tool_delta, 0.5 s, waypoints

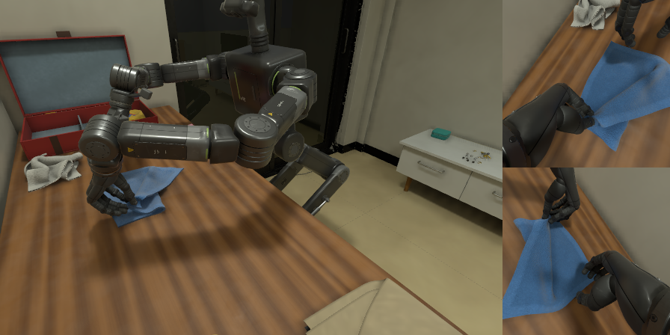R -385 387 745, 12 98 13, -54 17 -83, 37, tips 14 21 124, 22 73 126, 4 72 125, -13 73 121, -28 74 109. L -316 428 558, 36 90 24, 93 -35 -9, 2, tips 15 -34 126, 21 -50 125, 4 -52 125, -12 -47 121, -27 -49 109. Base. Camera 471, 0 51 86, 100 0 0

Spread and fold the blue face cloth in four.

R554455513488498521501t501500501i500500500m500500500r500500500l500500501 L500500500500500500498t501479493i499508497m500503499r500499500l500499500 B500500500
